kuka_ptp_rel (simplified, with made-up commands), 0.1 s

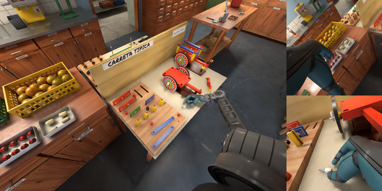R joints -30 31 51 73 102 -78 -30, 249 -602 874, 21 74 -64, 95 -32 -5, 9, tips 15 30 125, 15 65 125, 6 44 74, -10 40 66. L joints 38 77 5 113 98 -97 2, 420 401 1341, 0 0 -100, -88 47 0, 96, tips 15 12 123, 21 -106 124, 4 -106 125, -13 -107 122. Torso joints 528. Base. Head -48 55. Camera 209 -53 1603, 39 -43 -81, -74 -67 0

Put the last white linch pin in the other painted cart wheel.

R: PTP_REL {A1 -0.18, A2 -0.48, A3 0.02, A4 0.56, A5 -0.11, A6 0.32, A7 0.13}
R: GRIP(10.7)
L: PTP_REL {A1 -0.05, A2 0.01, A3 0.06, A4 -0.01, A5 0.01, A6 -0.02, A7 -0.02}
